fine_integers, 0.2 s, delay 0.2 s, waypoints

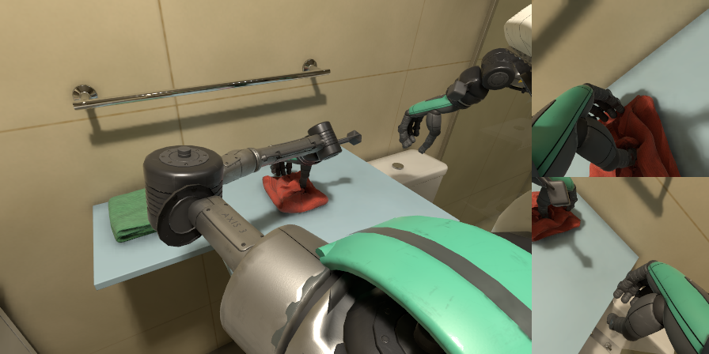R 436 -279 141, 0 -1 -100, 98 19 -1, 24, tips 15 27 124, 21 66 125, 4 66 126, -13 67 122, -28 69 110. L 584 -29 30, 17 0 -99, -99 1 -17, 56, tips 15 -11 124, 21 -82 125, 4 -82 125, -13 -82 121, -28 -84 109. Base. Camera 7 336 467, 76 -37 -54, -44 -90 0
43601,-27859,14095,19918,24225,-210,2381,1526,2724,12406,2067,6581,12514,394,6629,12553,-1261,6691,12182,-2779,6874,10950,58437,-2902,2961,-21256,21390,-1846,5588,1460,-1079,12418,2121,-8173,12531,418,-8162,12518,-1261,-8246,12145,-2764,-8428,10939,0,0,0

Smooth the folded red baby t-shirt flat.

43689,-27861,14069,19794,24310,-224,2411,1538,2753,12409,2065,6587,12512,397,6631,12549,-1256,6631,12178,-2766,6815,10942,58985,-3002,2844,-21252,21404,-1781,6690,1657,-333,12452,2124,-8681,12534,417,-8655,12519,-1262,-8702,12146,-2768,-8912,10939,-13,-20,0
